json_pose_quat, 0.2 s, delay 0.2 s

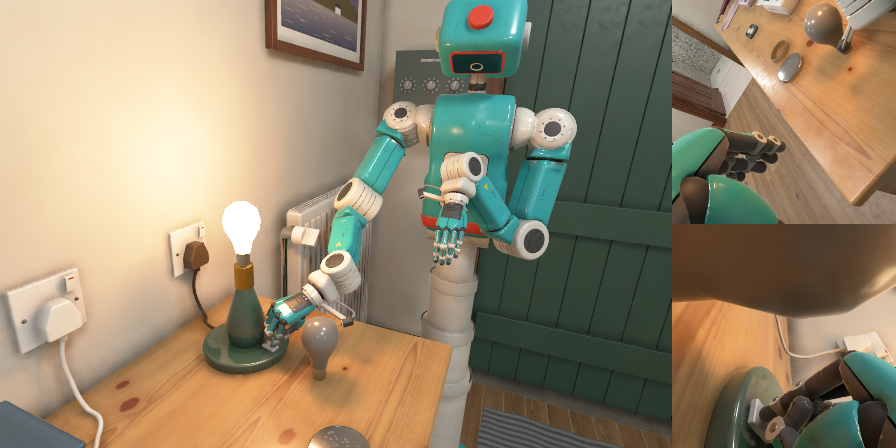R 467 -235 32, 23 -42 -88, 90 -26 36, 0, tips 14 29 53, 11 32 82, 4 29 50, -7 26 44, -15 26 39. L 254 -7 162, 0 0 -100, -100 0 0, 63, tips 10 8 81, 14 -69 82, 3 -70 83, -8 -70 80, -19 -69 68. Camera 949 75 420, -88 -37 -30, -40 92 3
{"right": {"position": [0.467, -0.235, 0.032], "rotation": [0.246, 0.794, 0.556, -0.027], "gripper": 0.000, "thumb": [0.014, 0.029, 0.053], "index": [0.011, 0.032, 0.082], "middle": [0.004, 0.029, 0.050], "ring": [-0.007, 0.026, 0.044], "little": [-0.015, 0.026, 0.039]}, "left": {"position": [0.254, -0.007, 0.162], "rotation": [0.000, 0.707, -0.707, -0.001], "gripper": 0.063, "thumb": [0.010, 0.008, 0.081], "index": [0.014, -0.069, 0.082], "middle": [0.003, -0.070, 0.083], "ring": [-0.008, -0.070, 0.080], "little": [-0.019, -0.069, 0.068]}}

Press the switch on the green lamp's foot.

{"right": {"position": [0.465, -0.231, 0.058], "rotation": [0.245, 0.794, 0.556, -0.028], "thumb": [0.015, 0.029, 0.053], "index": [0.011, 0.032, 0.083], "middle": [0.004, 0.029, 0.049], "ring": [-0.006, 0.026, 0.045], "little": [-0.014, 0.026, 0.040]}, "left": {"position": [0.255, -0.007, 0.162], "rotation": [0.000, 0.707, -0.707, -0.002]}}
